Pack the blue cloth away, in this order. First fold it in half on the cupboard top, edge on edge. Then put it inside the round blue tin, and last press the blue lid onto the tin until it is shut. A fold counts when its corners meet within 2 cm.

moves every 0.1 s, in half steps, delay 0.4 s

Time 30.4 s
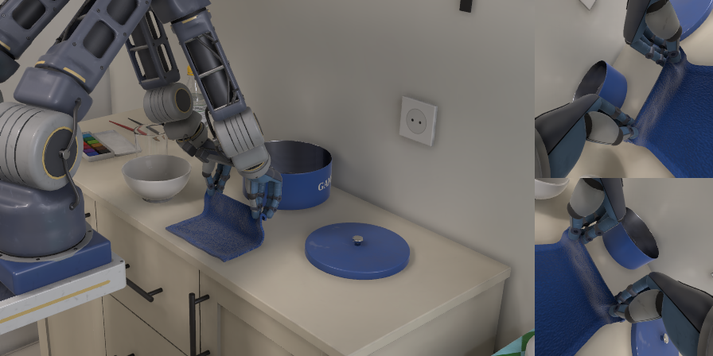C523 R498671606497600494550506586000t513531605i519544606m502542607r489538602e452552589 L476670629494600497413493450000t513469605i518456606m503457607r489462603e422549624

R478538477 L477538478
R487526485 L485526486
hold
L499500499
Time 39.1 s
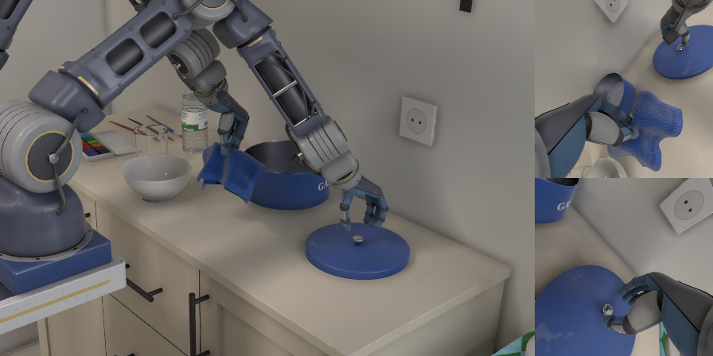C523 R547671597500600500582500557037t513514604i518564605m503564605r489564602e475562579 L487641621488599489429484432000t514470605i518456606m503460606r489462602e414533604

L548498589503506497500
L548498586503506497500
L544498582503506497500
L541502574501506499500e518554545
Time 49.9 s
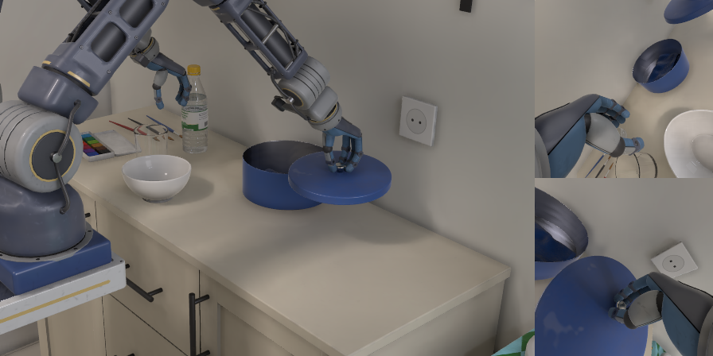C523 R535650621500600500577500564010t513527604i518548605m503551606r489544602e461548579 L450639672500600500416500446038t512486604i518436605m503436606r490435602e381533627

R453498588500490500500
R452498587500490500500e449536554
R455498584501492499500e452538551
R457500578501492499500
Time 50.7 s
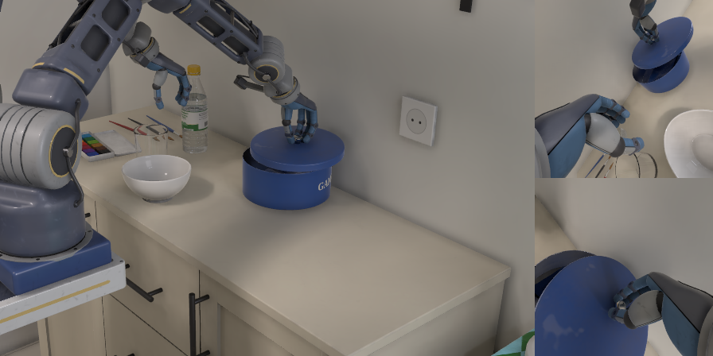C523 R515651659500600500568500574010t513527604i518548605m503551606r489544602e443560600 L450638672500600500416500446038t512486604i518436605m503436606r490435602e381533627

hold
hold
hold
L499498499
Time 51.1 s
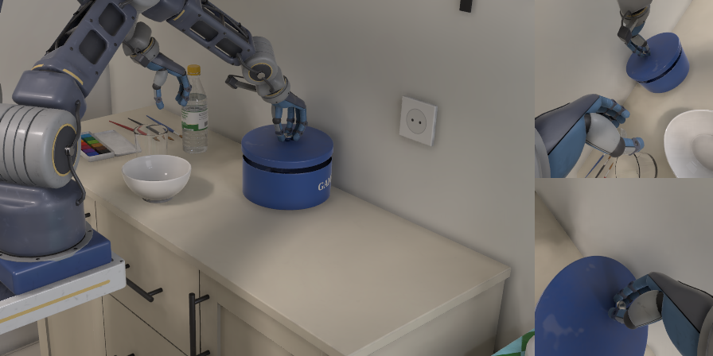C523 R512653665500600500566500575010t513527604i518548605m503551606r489544602e441564603 L450638671500600500416500446038t512486604i518436605m503436606r490435602e381533627

hold
R501496496
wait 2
R499498499
hold
R500504500496500502500
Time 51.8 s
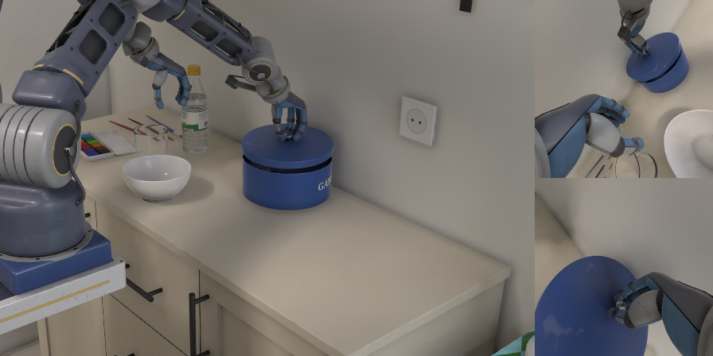C523 R512653665500600500567500575010t513527604i518548605m503551606r489544602e441564603 L450639672500600500416500446038t512486604i518436605m503436606r490435602e381533627

R499512501489500503500
R499520501487500502500
R499522499
R499522499
R500520497
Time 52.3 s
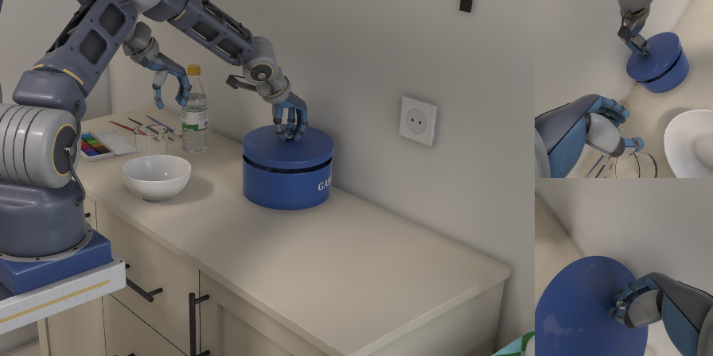C523 R512654665499600498566502575010t513527604i518548605m503551606r489544602e440567605 L450639672500600500416500446038t512486604i518436605m503436606r490435602e381533627

R499522499
R498522496t499512496i499494498m501492496
R496524493
R495534490
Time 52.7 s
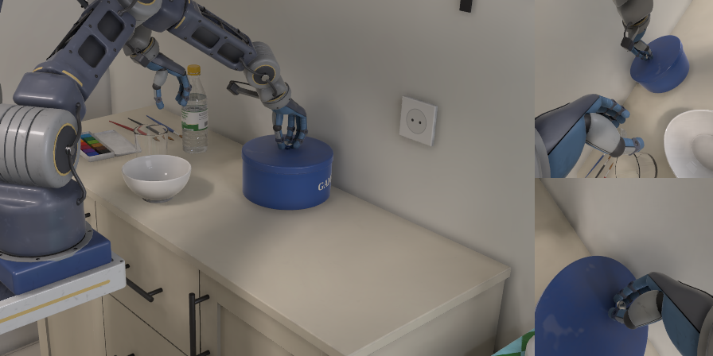C523 R512659665499600493567506574010t513527604i518548605m503551606r489544602e440571607 L450639672500600500416500446038t512486604i518436605m503436606r490435602e381533627

R494538489t501515496m500496499
hold
R494528489
R496510493
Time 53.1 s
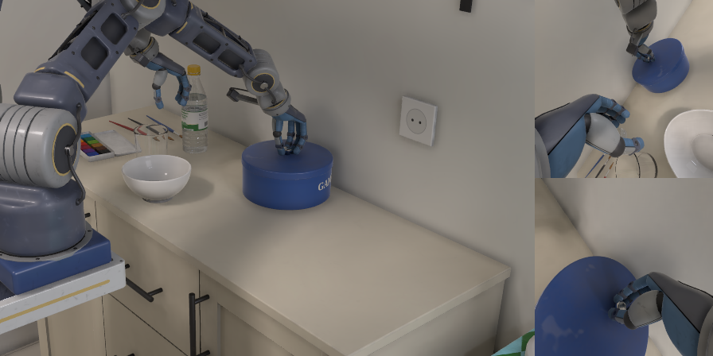C523 R512662666500600495567504574009t512526604i518546604m504549605r489544602e441571607 L450638672500600500416500446038t512486604i518436605m503436606r490435602e381533627

R497500494
hold
hold
hold
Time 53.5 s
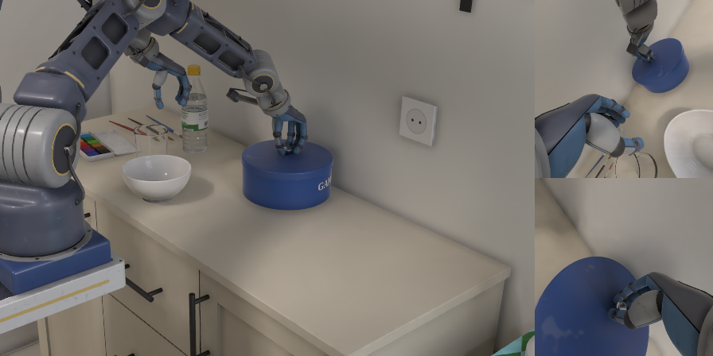C523 R512662666499600495567504574009t513526604i517546604m504549605r489544602e441571607 L450639672500600500416500446038t512486604i518436605m503436606r490435602e381533627

hold
R500498494t500507498i500497499m500497499
R498496496t500499500i500499500m500499500
Rt500498500i500502500m500502500r500502500
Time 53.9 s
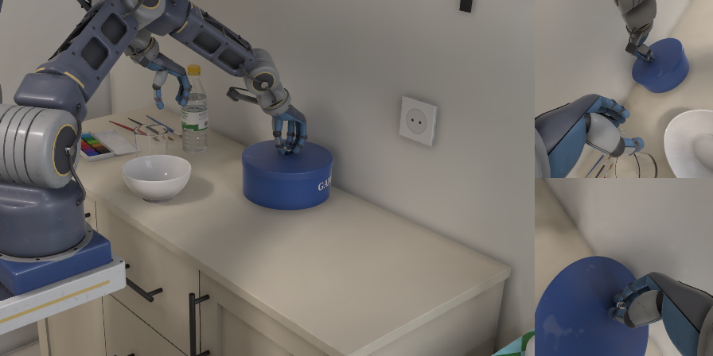C523 R512661665499600494567505574009t513527604i517547605m503550605r489544602e441571607 L450639672500600500416500446038t512486604i518436605m503436606r490435602e381533627

Rt500496500i500504500m500504500r500505500
Rt500491500i500512500m500510500r500516500
R500494497t500486499i500519499m500516499r500515500
R500474497t500490500i500516500m500513499e490496502
R498450496t500495500i500507500m500506500r500509500
R493426493
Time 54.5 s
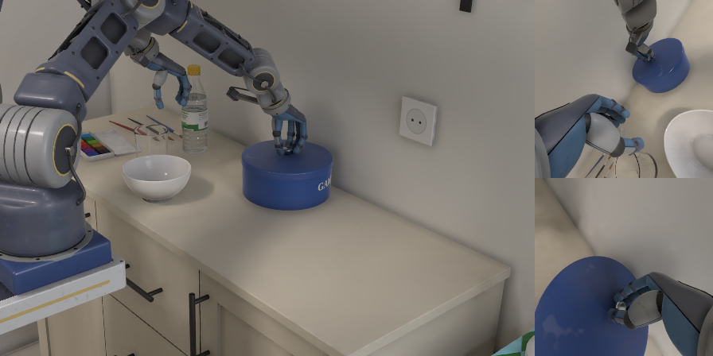C523 R512661665499600493567506574016t513523605i518550605m503553606r489547602e441571607 L450638672500600500416500446038t512486604i518436605m503436606r490435602e381533627

R487414479t500501500m500499500
R470422459m500499500
R457438438
R449452428
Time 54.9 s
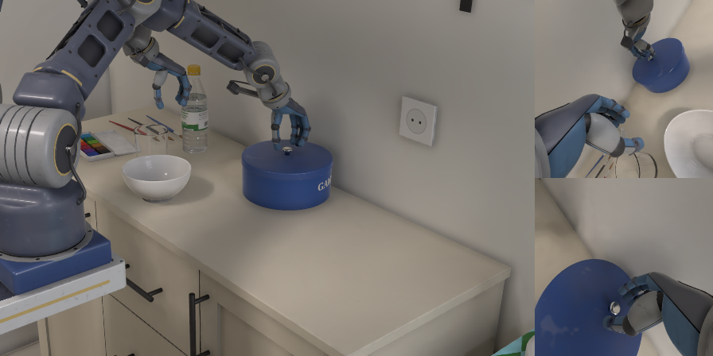C523 R512656665499600493566506575042t513512605i518567605m503567605r489561602e438569606 L450638672500600500416500446038t512486604i518436605m503436606r490435602e381533627

R452464428e464434450
R458472436
R464476447
R479486470
